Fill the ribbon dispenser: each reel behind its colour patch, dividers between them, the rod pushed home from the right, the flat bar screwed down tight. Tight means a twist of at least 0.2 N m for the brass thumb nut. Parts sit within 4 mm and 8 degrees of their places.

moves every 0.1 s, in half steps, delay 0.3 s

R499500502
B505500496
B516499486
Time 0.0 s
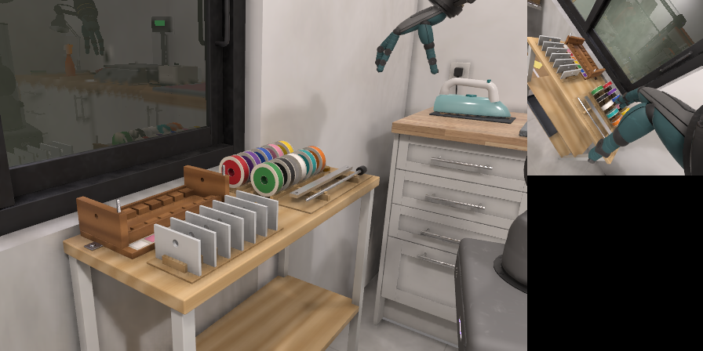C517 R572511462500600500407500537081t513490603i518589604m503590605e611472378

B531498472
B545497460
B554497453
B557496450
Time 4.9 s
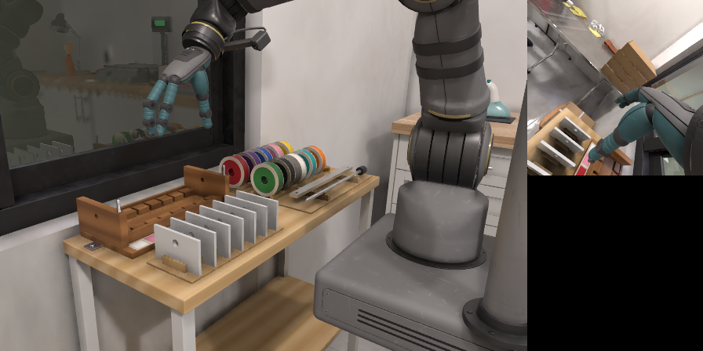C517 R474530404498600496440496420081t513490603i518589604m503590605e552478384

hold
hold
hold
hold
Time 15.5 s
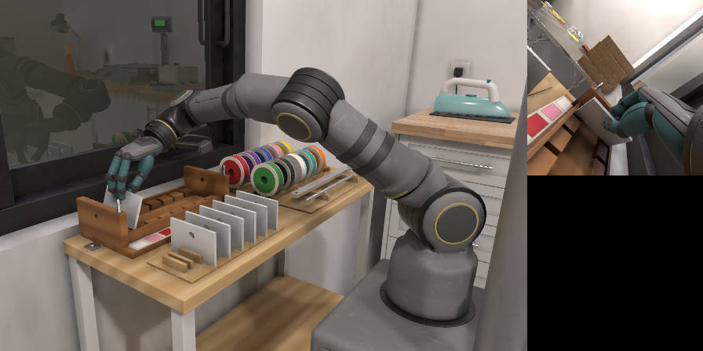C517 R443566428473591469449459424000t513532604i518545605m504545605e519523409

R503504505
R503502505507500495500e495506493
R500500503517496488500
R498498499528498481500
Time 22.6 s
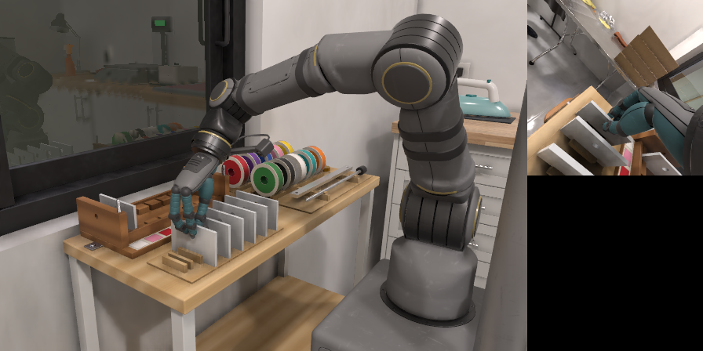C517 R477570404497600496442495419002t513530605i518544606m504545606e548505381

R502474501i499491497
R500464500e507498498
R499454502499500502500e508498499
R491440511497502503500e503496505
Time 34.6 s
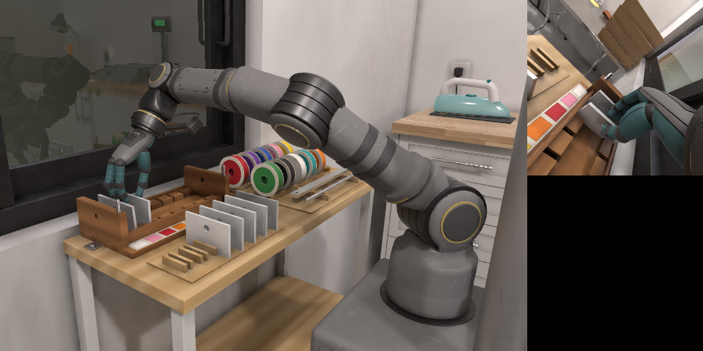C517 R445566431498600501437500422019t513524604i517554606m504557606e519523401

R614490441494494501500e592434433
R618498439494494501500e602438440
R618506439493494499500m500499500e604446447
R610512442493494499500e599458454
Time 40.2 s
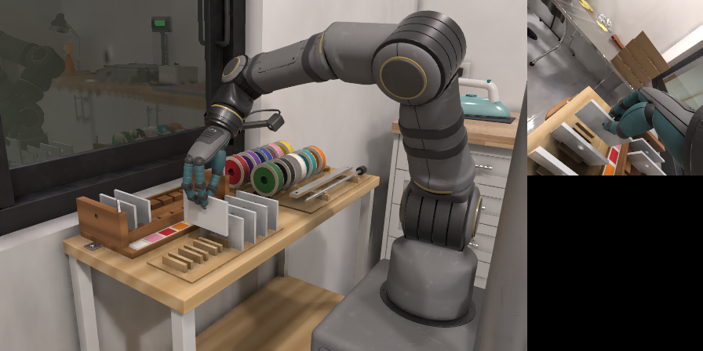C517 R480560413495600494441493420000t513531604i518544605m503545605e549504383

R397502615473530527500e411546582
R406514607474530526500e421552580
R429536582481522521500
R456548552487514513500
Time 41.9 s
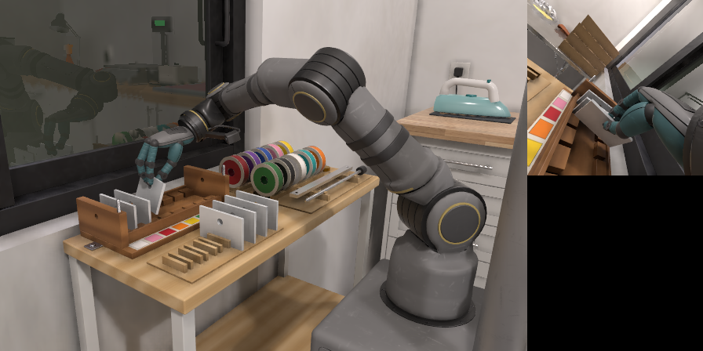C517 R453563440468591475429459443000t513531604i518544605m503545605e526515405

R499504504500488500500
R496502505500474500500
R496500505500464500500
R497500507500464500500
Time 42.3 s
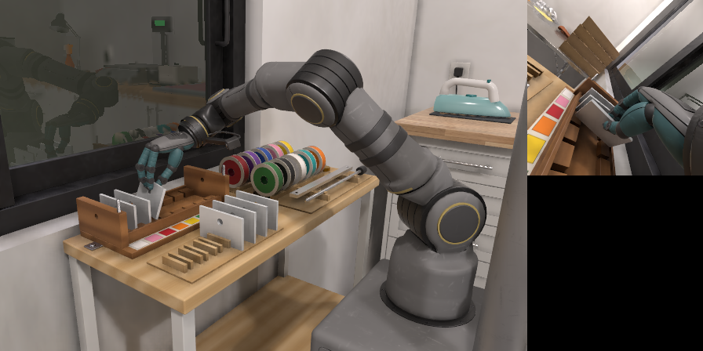C517 R452565440468591474430458442000t513531604i518544605m503545605e525516406

R498500506498466499500
R498500506498470499500
R497502503499476502500e491520537
R499502502499488502500
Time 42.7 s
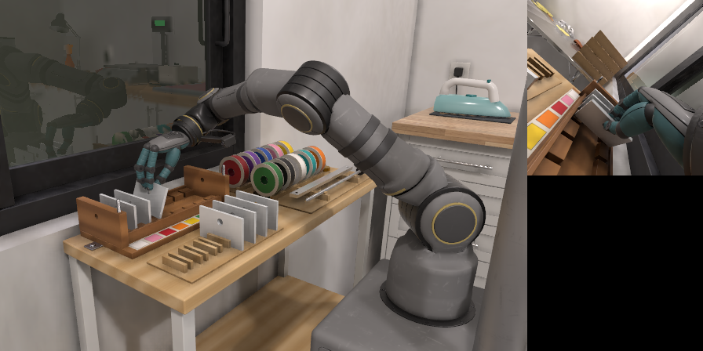C517 R452565441473591469440459431000t513531604i518544605m503545605e522520411

hold
R502502501
R502502504
R503504505
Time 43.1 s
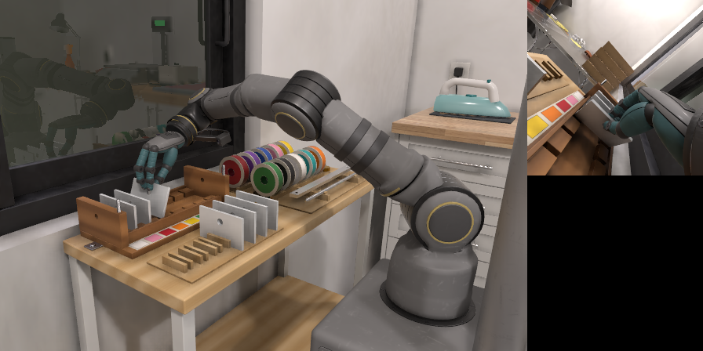C517 R452566441476591465449458425000t513531604i518544605m503545605e520524417

R503502505505500497500e506494505
R500500503516498490500e507492501
R498498499527496483500
R497498497533500478500
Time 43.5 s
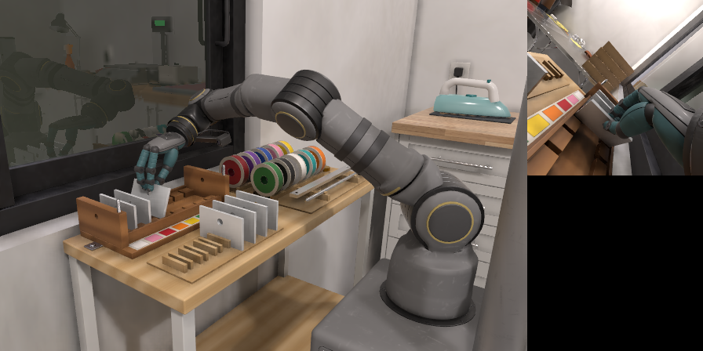C517 R452566441476591465449458425000t513531604i518544605m503545605e520524417

R497500495532504477500
R496498492525504482500
R493498489518504487500
R492498488512502492500
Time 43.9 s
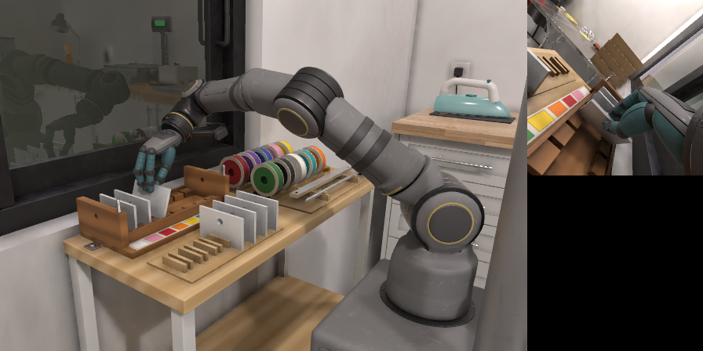C517 R452567441485596477447473420001t513531604i518544605m503544605e521523416

R492500488509502495500
R492502488508502496500
R492504488509502495500
R492506488508500493500
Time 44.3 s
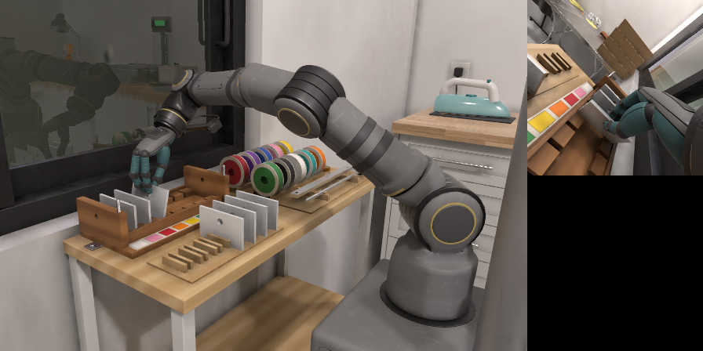C517 R451567440492599487443485419001t513531604i518544605m503544605e521522413

R493508492507500495500
R498508496
R500506500
hold
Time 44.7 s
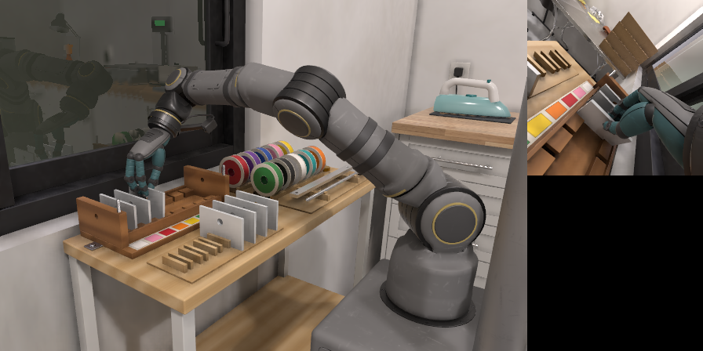C517 R450568438495600492442491419001t513531604i518544605m503544605e520522411

hold
hold
Rt500510497m500497499
Rt500504499i500497499m500499500
Rt500499500i500501500m500501500
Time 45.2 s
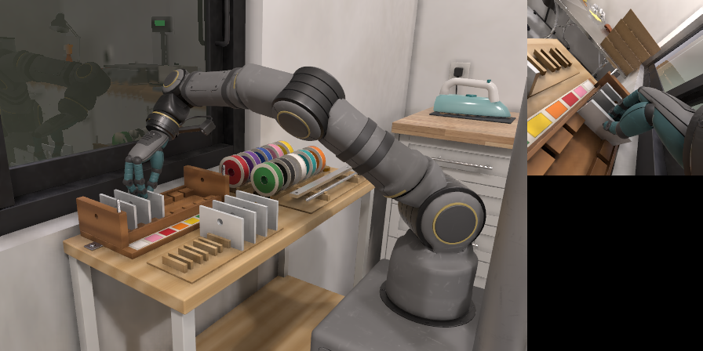C517 R449569438495600493442492419001t513531604i518544605m503544605e520522410

Rt500499500
Rt500498500i500502500m500502500
Rt500498500i500502500m500503500
Rt500496500i500505500m500505500
Rt500495500i500508500m500507500
Rt500497500m500506500
hold
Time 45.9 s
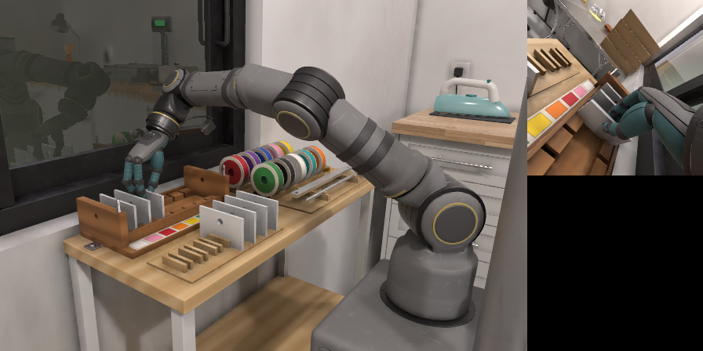C517 R449569438495600493442492419007t513528604i518547606m503548605e520522410

hold
R500500500m500503500
hold
hold
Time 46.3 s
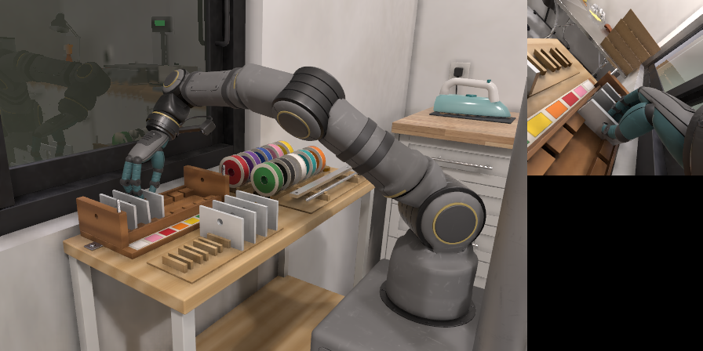C517 R449569438495600493442492419016t513525604i518554606m503553605e520522410

R500498500m500504501
R501482498
R505460497m501504502
R527444486
R557440471m500500501e544446458
R586454456501500498500m500498500e564430436
R605470446m499498499e585422430
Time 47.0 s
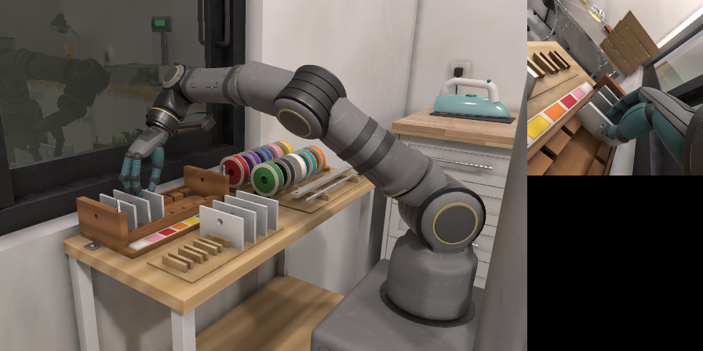C517 R450566438495600493442492419018t513524604i518554606m504556606e521522410

R614486441501500498500e604420437
R617496440501500498500e623424452
R607502447e621436474
R589508456e610450494
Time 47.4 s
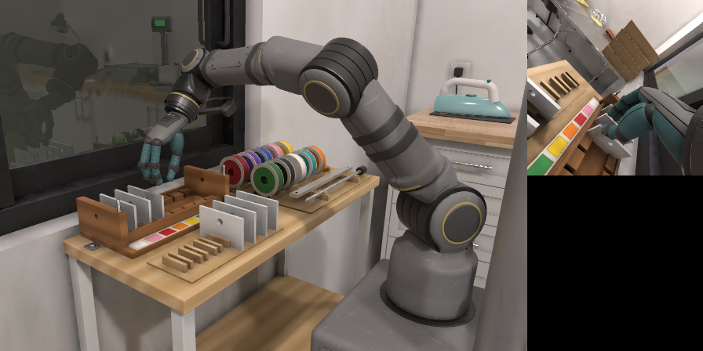C517 R464558430495600495442493419018t513524604i518554606m503555605e533509399

R572510465e605458520
R561512469e596468528
R550522476500500497500e571480521
R538536482
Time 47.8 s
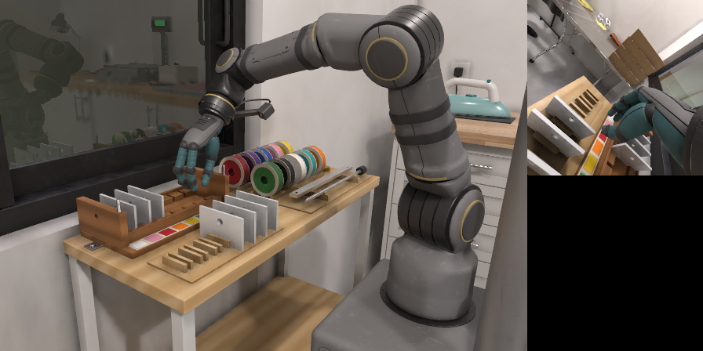C517 R478558423495600495442493419018t513524604i518554606m503554605e548501396

R523534488
R512522494
hold
hold
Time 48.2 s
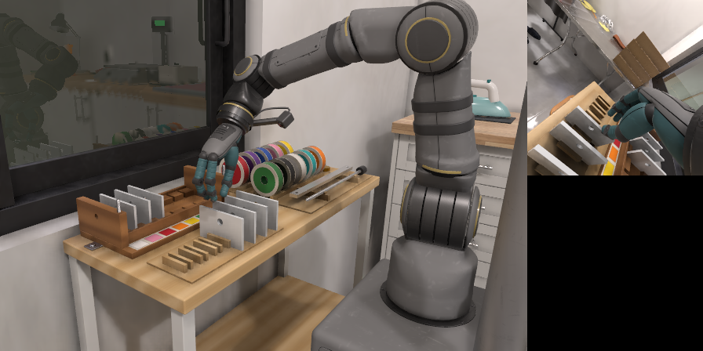C517 R485562419496600495442494419018t513524604i518554606m503554605e560497399

hold
hold
hold
hold
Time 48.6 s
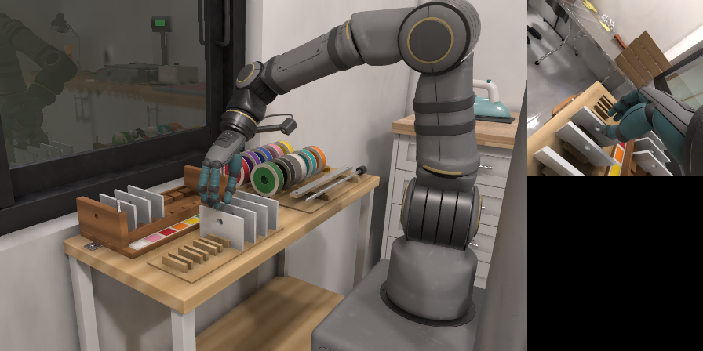C517 R486564418496600495442494419018t513524604i518554606m503554605e561497398

hold
hold
hold
R499514502
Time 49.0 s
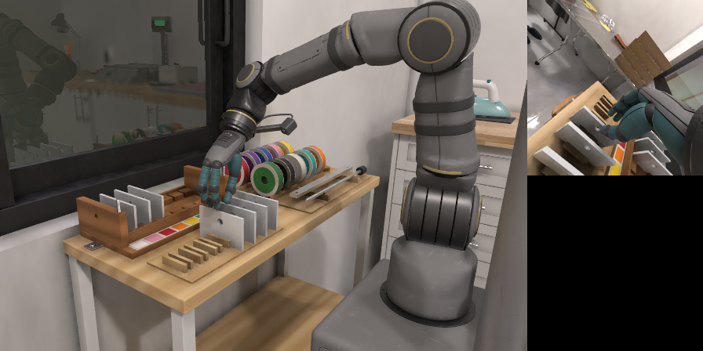C517 R486564418496600495442494419018t513524604i518554606m503554605e561497398

R499526502
R499536502
R499536502
R499528502
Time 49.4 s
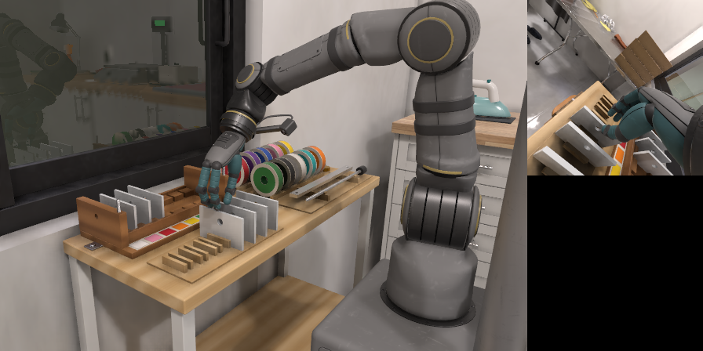C517 R486565418496600495442494419018t513524604i518554606m503554605e561497399

hold
hold
hold
hold
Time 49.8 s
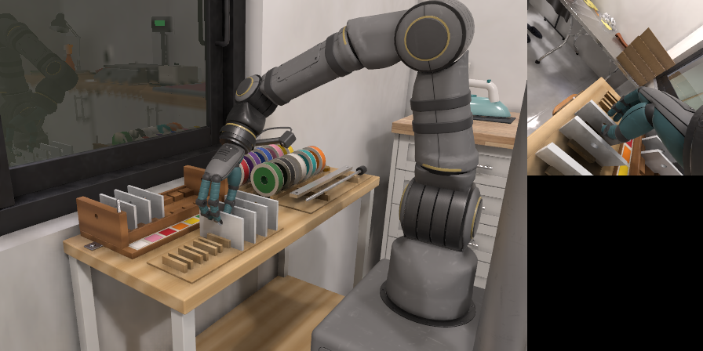C517 R486570418496600495442494419018t513524604i518554606m503554605e560497402

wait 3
Rt500504500i500495500m500496500
Rt500505500i500494500m500495500
Rt500505500i500494500m500495500
Rt500505500i500494500m500495500
Rt500504500i500494500m500495500
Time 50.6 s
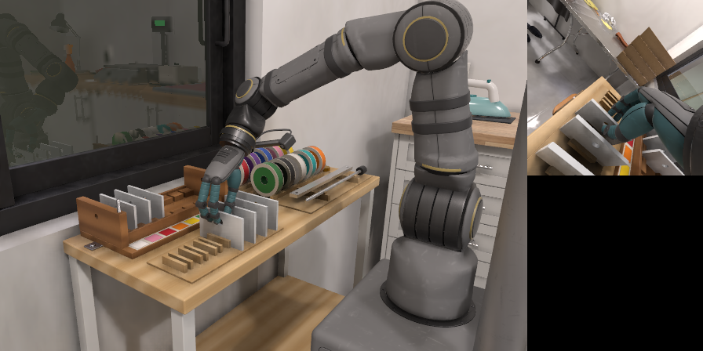C517 R486571418496600495442494419016t513525604i518553606m503554605e560497402

Rt500505500i500494499m500495500
Rt499500500i500498499m500495500
Rt500505498i499496498m501499499
R502498501t501510496i499493497m501499498
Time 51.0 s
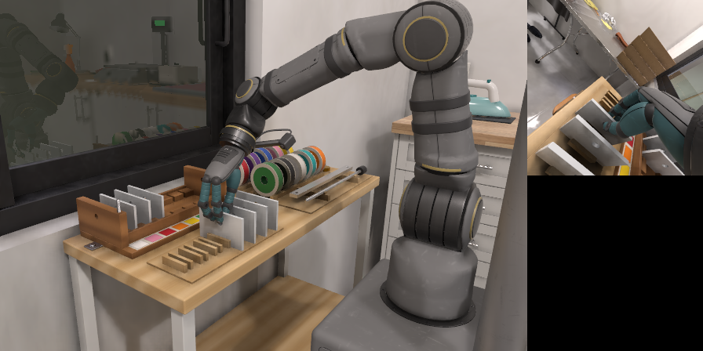C517 R486571418496600495442494419004t513531605i518546606m503547605e560497402

R502494501t501515495i499491497m501498498
R500488503t501513495m500497498
R500480503
R499474502
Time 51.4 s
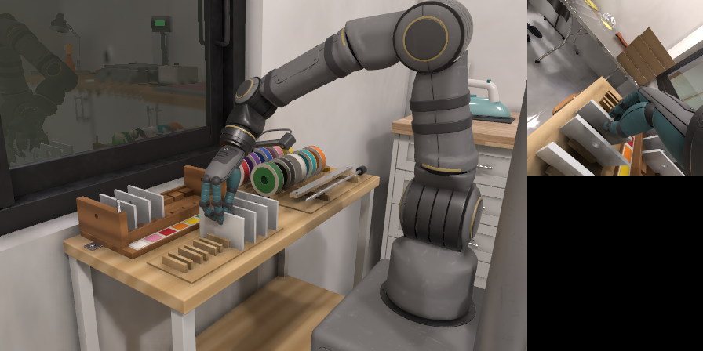C517 R486571418496600495442494419002t513531605i517544605m504546605e560497402

R499464502e502500481
R497452503
R491436511497504503500
R484434520495506503500e501500506
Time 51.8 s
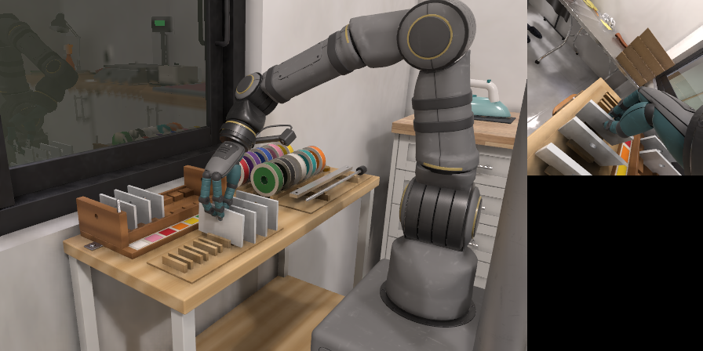C517 R486568418496600495442494419000t513532604i517544606m503546605e562497403

R473448530492508507500e499498530
R467468538491510508500
R463482540490510510500
R462492541490510510500
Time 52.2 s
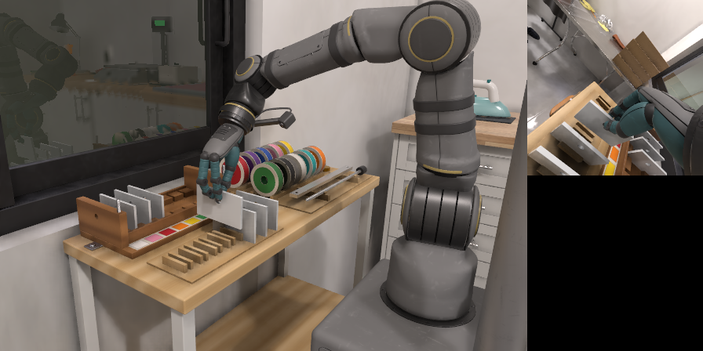C517 R485560419495600494441493420000t513532604i517544606m503546605e561497400

R458496543490512510500
R444498560486516514500
R425500581481522521500
R408504598476526524500
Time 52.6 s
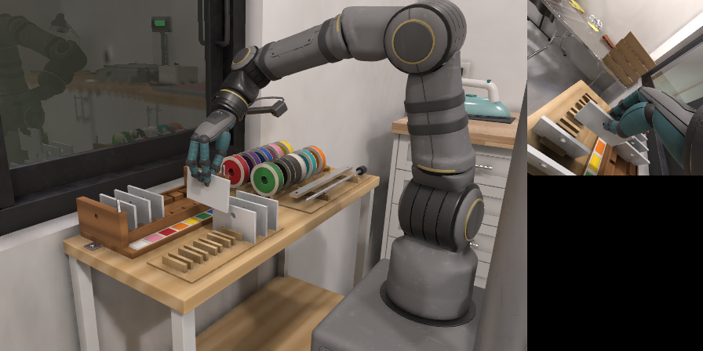C517 R480556425491599490437486423000t513532604i517544606m503546605e556498401

R401510608474528526500
R419528591478524521500
R446548564486518514500e439550541
R471546536492510509500
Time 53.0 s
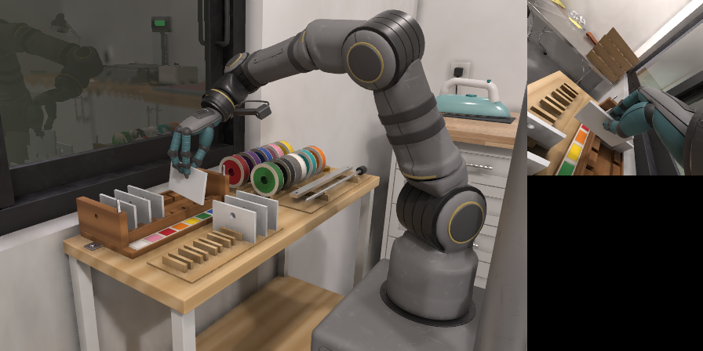C517 R469555435481597483432474432000t513532604i517544606m503546605e541504403

hold
hold
R500504503
hold
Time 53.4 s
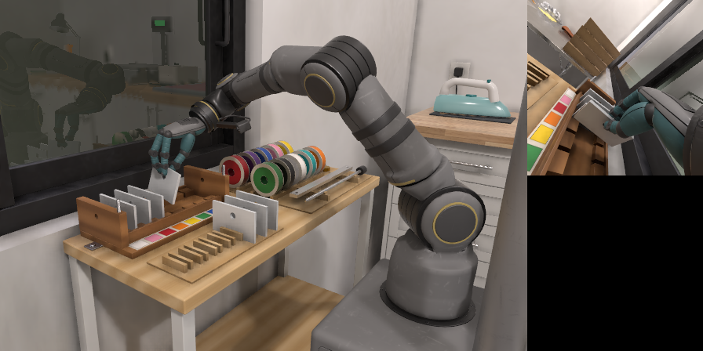C517 R458561446471592476428462442000t513532604i517544606m503546605e530512411

Rt502512496
hold
R502502501494502501500
R500508503489504501500
